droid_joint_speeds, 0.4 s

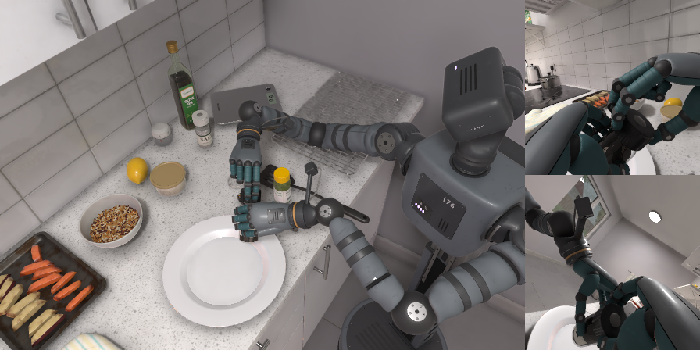R joints 22 59 18 95 116 -80 -48, 436 -290 181, 39 48 -79, 40 69 61, 42, tips 14 18 124, 24 74 126, 6 76 125, -10 43 56, -22 42 51. L joints 76 -5 -75 90 21 -59 94, 462 -267 141, 17 -67 -73, -91 19 -38, 43, tips 15 -14 124, 21 -72 125, 4 -73 125, -13 -72 121, -28 -68 110. Torso joints 840. Camera 705 294 947, -31 -60 -74, -85 52 -6

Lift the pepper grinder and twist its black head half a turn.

[0.00, 0.00, 0.00, 0.00, 0.00, 0.00, 0.00, 0.57, -0.004, -0.086, 0.027, 0.005, 0.043, 0.009, 0.002, 0.048, 0.015, 0.000, 0.000, 0.000, 0.000, 0.000, 0.000, 0.00, 0.00, 0.00, 0.00, 0.00, 0.00, 0.00, 0.71, 0.000, 0.000, 0.000, 0.000, 0.000, 0.000, 0.000, 0.000, 0.000, 0.000, 0.000, 0.000, 0.000, 0.000, 0.000, 0.000]
